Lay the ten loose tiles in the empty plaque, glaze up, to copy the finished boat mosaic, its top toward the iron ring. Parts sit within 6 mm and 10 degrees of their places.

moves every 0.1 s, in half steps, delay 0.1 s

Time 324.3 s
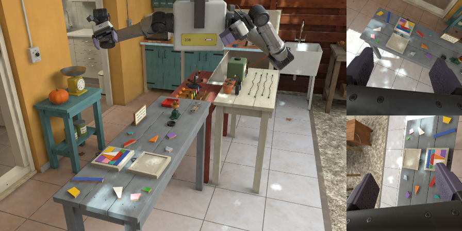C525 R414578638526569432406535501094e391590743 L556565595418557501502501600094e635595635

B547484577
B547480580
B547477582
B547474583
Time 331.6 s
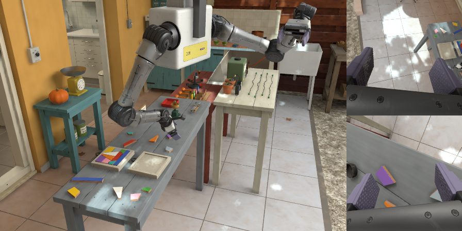C525 R501711658545579542526534410094e439643573 L626565585450557435421501561094e640595674

R486488571477464491500e521518549
R490486563479466492500e520514545
R491484555482470490500e517512540
R490484549483472491500e515510538
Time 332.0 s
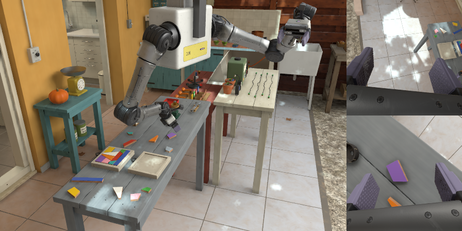C525 R498708673539583540552516416094e443647584 L626565585450557435421501561094e640595674

R492486541485476493500e514508533
R495486536487480495500e513506529
R496488530491484496500e510504522
R498492522493486497500
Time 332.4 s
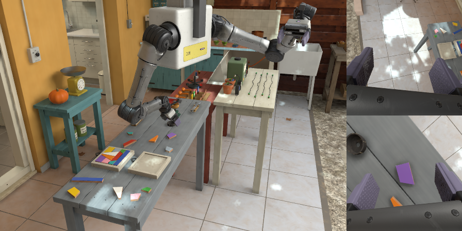C525 R497705682537585537566504425094e446649591 L626565585450557435421501561094e640595674

R497494514494490497500
R498496508
R499498504498498500500
hold
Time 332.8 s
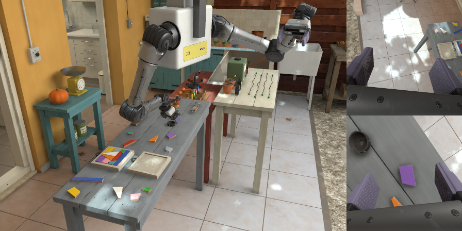C525 R496704684536586536570500429094e448650594 L626565585450557435421501561094e640595674

hold
hold
R498522500502500500462
R500546500
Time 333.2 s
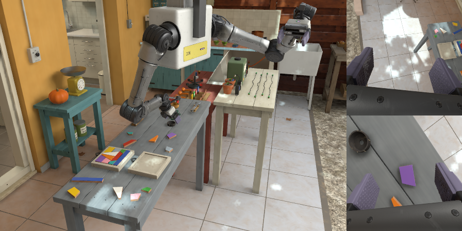C525 R496705685536586536571500429094e448650594 L626565585450557435421501561094e640595674

R500562498
R500562500
R500542498
hold
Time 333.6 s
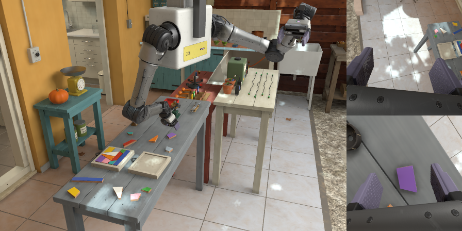C525 R496717684536586537571500429077e451651595 L626565585450557435421501561094e640595674

hold
hold
hold
R498522502
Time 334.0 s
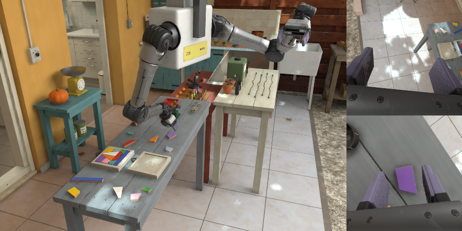C525 R496718684536586537571500429056e451651595 L626565585450557435421501561094e640595674

R495542503500498498500
R495544505
R495538503500498500460
R498528502500498500460
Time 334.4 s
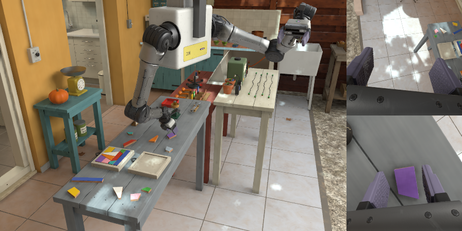C525 R495726685537585537571500430056e453651598 L626565585450557435421501561094e640595674

R500518500500500500460
R500510498
hold
R500500500500498500460
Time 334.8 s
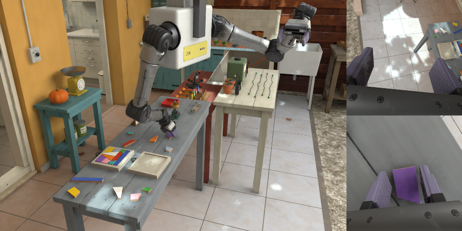C525 R495729685536585537571500430045e454652599 L626565585450557435421501561094e640595674

R500498500500498500460
hold
hold
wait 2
R500472500
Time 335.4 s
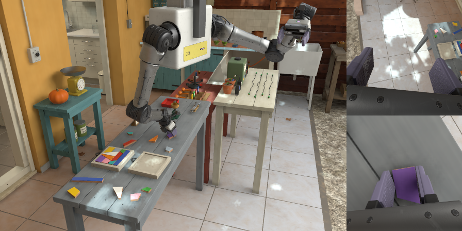C525 R495729685536585537572500431038e455652599 L626565585450557435421501561094e640595674

R498446498500502500500
R493444484500514500500
R488454467500528500500
R478470437500550500500
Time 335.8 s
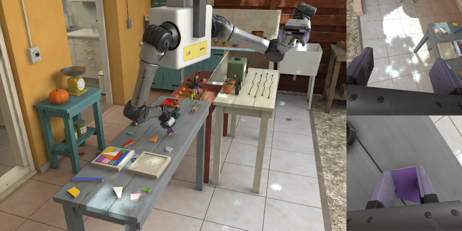C525 R495720684537585536569500428038e451651596 L626565585450557435421501561094e640595674

R467482408500572500500
R460494392498582500500
R458498392498584498500
R458500392498586498500
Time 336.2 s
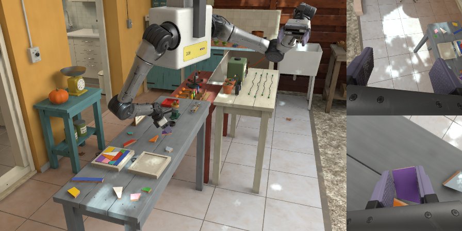C525 R488716666549586515529501404038e433642592 L626565585450557435421501561094e640595674

R454502391498584500500
R454502391500584500500
R452500393500584500500
R449500394498584500500
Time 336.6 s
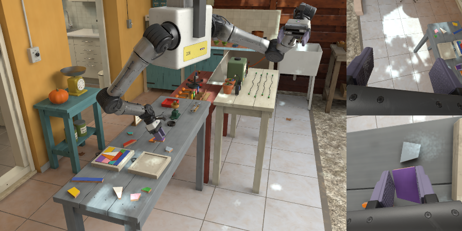C525 R479716643549586483467501406038e420633591 L626565585450557435421501561094e640595674

R447500396498584500500
R447502396500586500500
R445502396500584502500
R445502398498584502500
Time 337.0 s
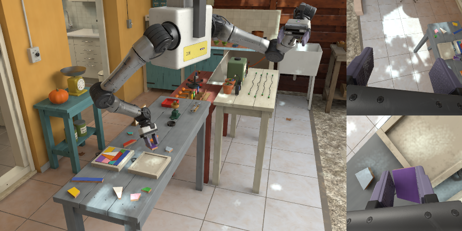C525 R467716620530586458418501443038e413626589 L626565585450557435421501561094e640595674

R444500401498584502500
R443500403500584500500
R445502408500580500500
R457502428500564500500
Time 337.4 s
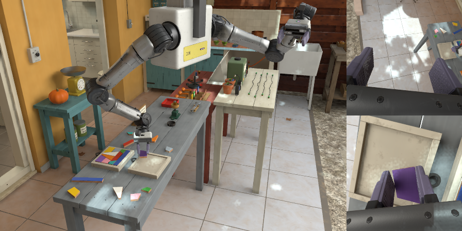C525 R455716599499586448400500502038e408620587 L626565585450557435421501561094e640595674

R472500454500544500500
R486500477500522502500
hold
hold
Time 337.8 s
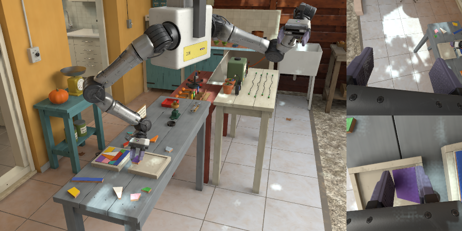C525 R448716587481585452407500537038e406618585 L626565585450557435421501561094e640595674

hold
hold
R500518502
R501534504500498500500
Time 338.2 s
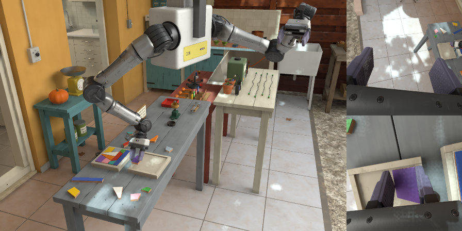C525 R448716587481585452407500537038e406618585 L626565585450557435421501561094e640595674

R501532504
R502524502500498500500
R500518500
R500512500
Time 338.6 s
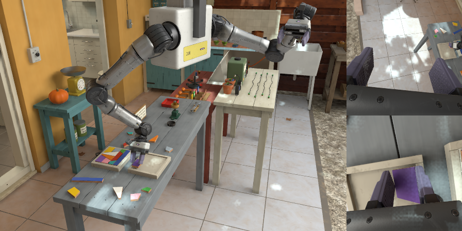C525 R449722588481585451407500536038e409622587 L626565585450557435421501561094e640595674

R496506499
R494504499500500500510
R496502497500500500507
hold
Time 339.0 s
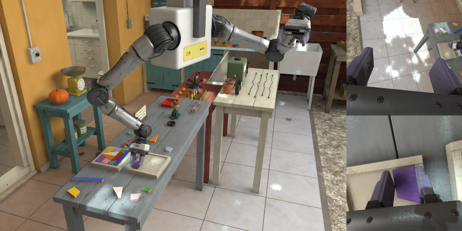C525 R448724588481585451406500535038e409622587 L626565585450557435421501561094e640595674

R498500500
hold
hold
hold
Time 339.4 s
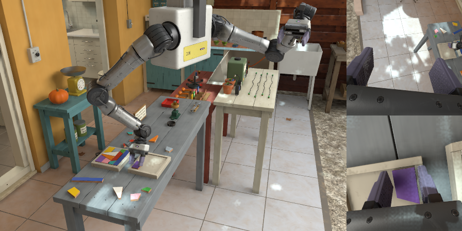C525 R448724587481585451407500535045e409622587 L626565585450557435421501561094e640595674

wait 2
R500480500
R498462500500502500512
R483460491500512500500
R465468479500524500500
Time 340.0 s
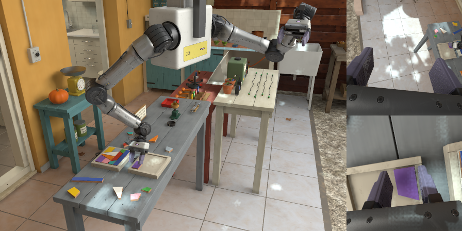C525 R448720587481585451407500536045e408620586 L626565585450557435421501561094e640595674

R437478459498546500500
R409488444498566500500
R398494439500574500500
R398498439500574500500e480458466
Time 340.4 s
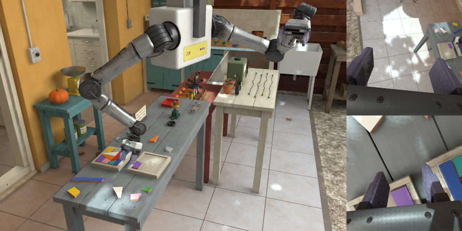C525 R434715580467585460423500564057e402612582 L626565585450557435421501561094e640595674

R402500440500574502500
R404500440500574502500
R403500444500576500500
R403498444500576500500
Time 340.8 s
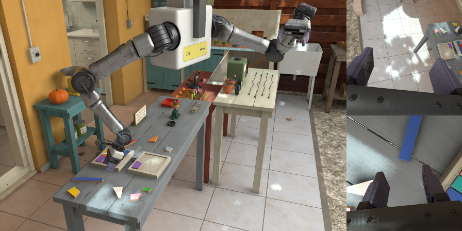C525 R413715567450585484469500595057e399603575 L626565585450557435421501561094e640595674

R407498443500574500500
R407500443502574500500
R409504444502576500500
R415506445500572502500e518524483
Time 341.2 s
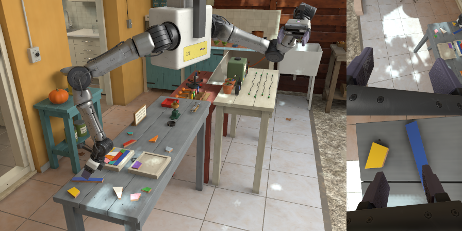C525 R391715554449585513525500597057e398598568 L626565585450557435421501561094e640595674

R435506457500558502500
R456506473500540500500
R478504486500520500500
hold
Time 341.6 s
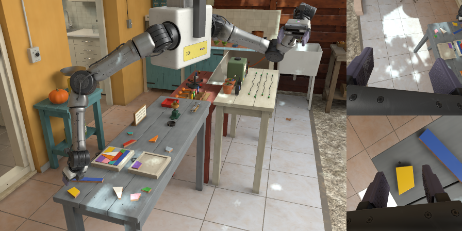C525 R377716545459585534564501577057e402604565 L626565585450557435421501561094e640595674

hold
hold
hold
R502522502
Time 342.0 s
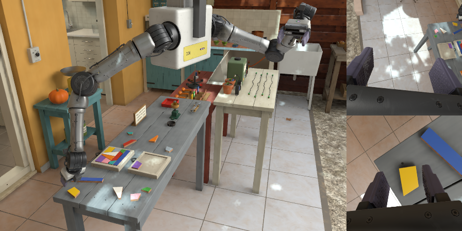C525 R376717544460585535566501575057e402605565 L626565585450557435421501561094e640595674

R504544503
R508550502
R504542499500500500460
R500530498500500500460
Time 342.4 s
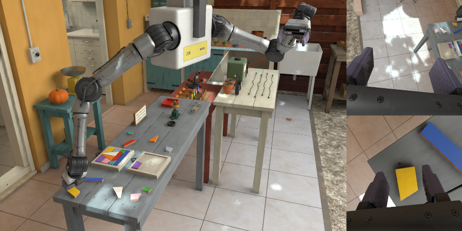C525 R377724545460585535566500575057e407613565 L626565585450557435421501561094e640595674

R500520500500500500460
hold
R500502500500500500460
R500500500500500500460
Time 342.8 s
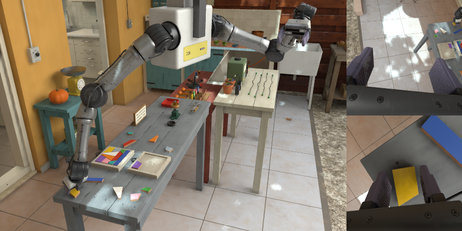C525 R377729544460585535566500575045e411618565 L626565585450557435421501561094e640595674

R500500500500500500462
hold
hold
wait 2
R500472500
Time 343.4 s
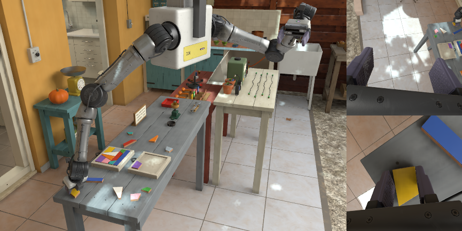C525 R377729544460585535566500575038e411618565 L626565585450557435421501561094e640595674

R502446502
R510440512500506500500
R531454528500514498500
R562472557500526498500
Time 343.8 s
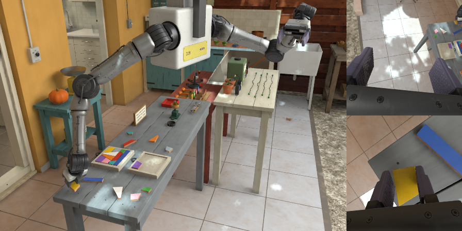C525 R379719546461585536568501573038e404608566 L626565585450557435421501561094e640595674

R584484580500536500500
R597494590502542500500
R599498591502542500500
R599500591500542500500
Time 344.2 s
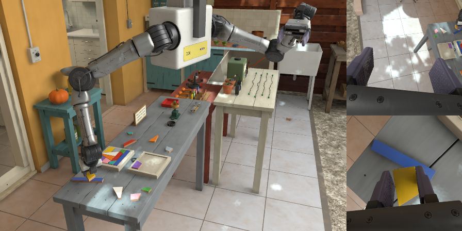C525 R397716563472585545585500553038e399602572 L626565585450557435421501561094e640595674

R597500590500542498500
R597500588500542498500
R597502586500542500500
R599502587500542500500
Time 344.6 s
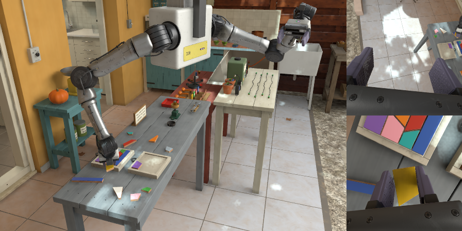C525 R418715582487585551597501524038e397603584 L626565585450557435421501561094e640595674

R599500587500542498500
R599500587500542498500
R598500584500542500500
R598500584500542500500
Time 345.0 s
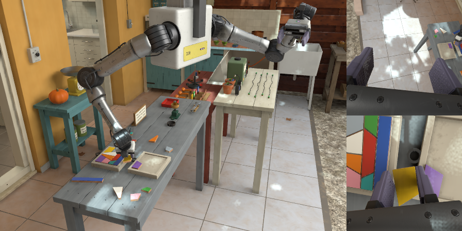C525 R440716600504585553600500492038e400608601 L626565585450557435421501561094e640595674

R594500582500540500500
R575500564500532498500
R551500543500520498500
R524500521500510500500
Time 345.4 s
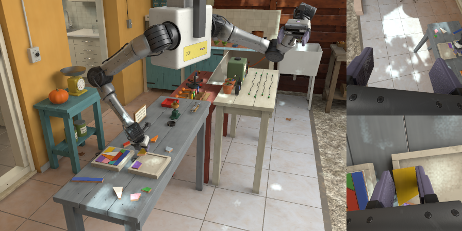C525 R458716616518585550594500466038e406612619 L626565585450557435421501561094e640595674

hold
hold
hold
hold
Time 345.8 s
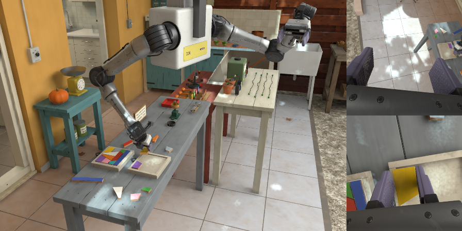C525 R460716617519585549593500464038e408613622 L626565585450557435421501561094e640595674

R498516498
R497532495
R499534496
R498526498
R498518500
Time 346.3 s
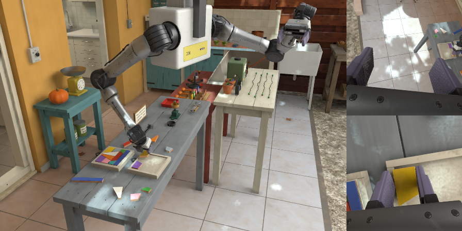C525 R460721617519585549593500464038e410616621 L626565585450557435421501561094e640595674

R500512500
R499506504
R497504506500500500510
R497502506500500500507
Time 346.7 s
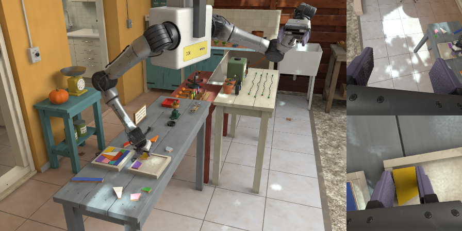C525 R459724617519585549593500464038e411618620 L626565585450557435421501561094e640595674

hold
hold
R498500500
hold
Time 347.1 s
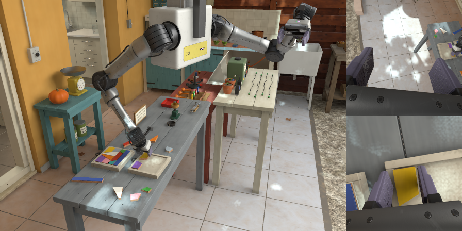C525 R459724618519585549593500464045e411618621 L626565585450557435421501561094e640595674

hold
hold
R500480500
R500462498500498500512
R497460485500488500500
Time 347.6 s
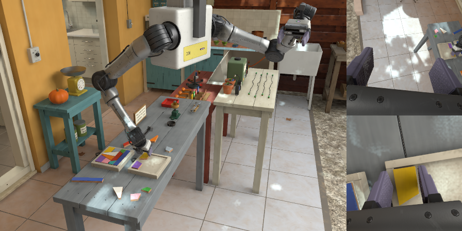C525 R459723617519585549593500464045e410617621 L626565585450557435421501561094e640595674

R495470464500474500500
R491480431500450500500
R488488404498430500500e492526384
R487496387498420500500e503528370
